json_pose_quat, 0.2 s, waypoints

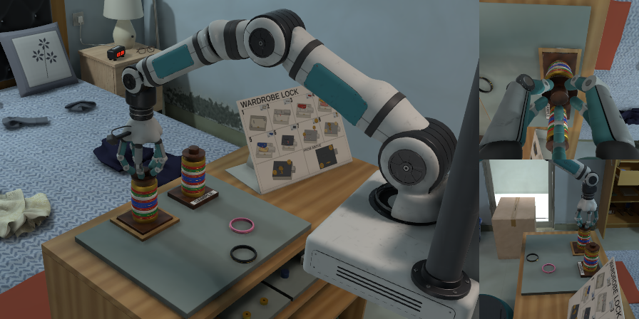R 750 3 188, 0 0 -100, 53 -85 0, 41, tips 0 -29 147, 28 -9 147, 16 23 147, -17 23 147, -27 -9 146. Base. Camera -166 942 908, 49 -74 -47, -82 -57 5
{"arm": {"position": [0.750, 0.003, 0.188], "rotation": [0.000, 0.961, 0.277, -0.002], "gripper": 0.041, "thumb": [0.000, -0.029, 0.147], "index": [0.028, -0.009, 0.147], "middle": [0.016, 0.023, 0.147], "ring": [-0.017, 0.023, 0.147], "little": [-0.027, -0.009, 0.146]}, "base": [0.000, 0.000, 0.000]}

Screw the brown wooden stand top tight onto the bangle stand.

{"arm": {"rotation": [0.001, 0.874, 0.487, -0.003], "index": [0.028, -0.009, 0.146], "middle": [0.017, 0.024, 0.146], "ring": [-0.017, 0.023, 0.146]}}
